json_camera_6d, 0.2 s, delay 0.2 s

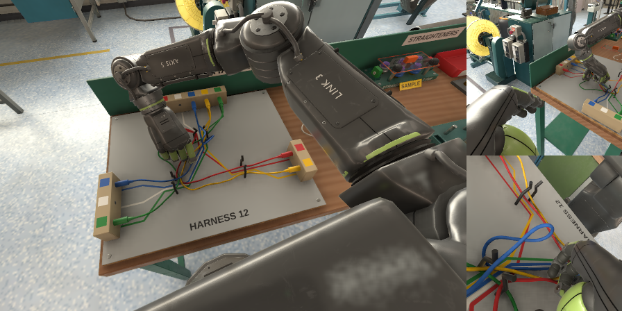R -133 -6 561, 0 55 84, 61 67 -43, 27, tips 16 18 107, 16 76 107, 6 44 74, -10 40 66, -21 39 60. L -563 44 243, 59 53 60, -29 84 -46, 96, tips 15 12 123, 21 -106 124, 4 -106 125, -13 -107 122, -28 -104 102. Base. Head -23 57. Camera 487, 0 -55 -84
{"right": {"position": [-0.133, -0.006, 0.561], "rotation": [0.794, -0.506, 0.336, 0.607, 0.666, -0.434], "gripper": 0.027, "thumb": [0.016, 0.018, 0.107], "index": [0.016, 0.076, 0.107], "middle": [0.006, 0.044, 0.074], "ring": [-0.010, 0.040, 0.066], "little": [-0.021, 0.039, 0.060]}, "left": {"position": [-0.563, 0.044, 0.243], "rotation": [0.750, -0.097, -0.655, -0.290, 0.841, -0.457], "gripper": 0.096, "thumb": [0.015, 0.012, 0.123], "index": [0.021, -0.106, 0.124], "middle": [0.004, -0.106, 0.125], "ring": [-0.013, -0.107, 0.122], "little": [-0.028, -0.104, 0.102]}, "base": [0.000, 0.000, 0.000], "head": [-0.398, 0.989]}

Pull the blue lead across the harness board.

{"right": {"position": [-0.133, -0.007, 0.558], "rotation": [0.794, -0.506, 0.336, 0.607, 0.666, -0.434], "gripper": 0.027, "thumb": [0.016, 0.019, 0.107], "index": [0.016, 0.076, 0.107], "middle": [0.006, 0.044, 0.074], "ring": [-0.010, 0.040, 0.066], "little": [-0.021, 0.039, 0.059]}, "left": {"position": [-0.563, 0.044, 0.243], "rotation": [0.750, -0.097, -0.654, -0.290, 0.840, -0.458], "gripper": 0.096, "thumb": [0.015, 0.012, 0.123], "index": [0.021, -0.106, 0.124], "middle": [0.004, -0.106, 0.125], "ring": [-0.013, -0.107, 0.122], "little": [-0.028, -0.104, 0.102]}, "base": [0.000, 0.000, 0.000], "head": [-0.397, 0.988]}
